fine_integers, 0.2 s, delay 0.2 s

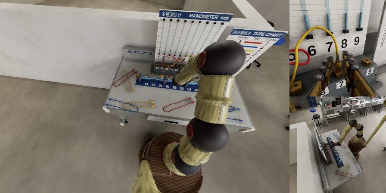R 748 -129 133, 86 -46 -22, -47 -88 2, 23. Base. Camera 44 197 747, 49 5 -87, 10 -100 0
74759,-12918,13260,21699,-5255,17269,2297,0,0,0

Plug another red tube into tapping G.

73637,-12292,14078,21724,-5242,17241,2298,10,1,4
